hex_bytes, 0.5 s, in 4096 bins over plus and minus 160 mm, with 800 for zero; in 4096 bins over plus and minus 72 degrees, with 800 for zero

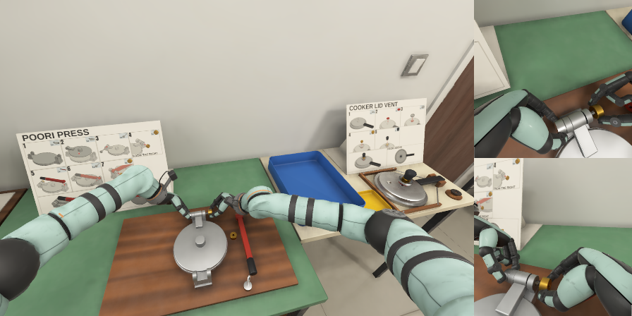R -72 566 410, -70 68 -22, -17 15 98, 7, tips 13 25 104, 13 52 105, 6 38 53. L -148 566 397, 68 61 -41, 15 -66 -73, 8, tips 13 -25 104, 14 -53 105, 6 -38 53. Base. Head -13 33. Camera 610, 1 63 78, 100 -2 0

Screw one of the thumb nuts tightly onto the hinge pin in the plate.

81D803828800800800FFF800800800800800800800800800800800800800800800FFF8008008008008008008008017F3800800800800800
